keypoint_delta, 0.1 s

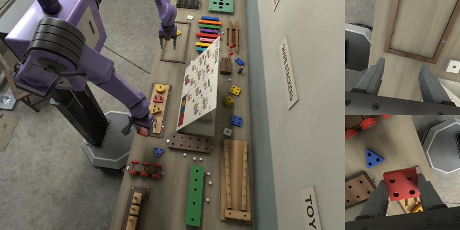R -118 827 399, 0 100 -1, -92 1 39, 51. L -17 839 937, 0 100 0, 100 0 -8, 62. Base. Camera 950, 1 87 50, 100 -1 0

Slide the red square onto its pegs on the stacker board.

R522511552494500513507500491 L501501501500499499500499499
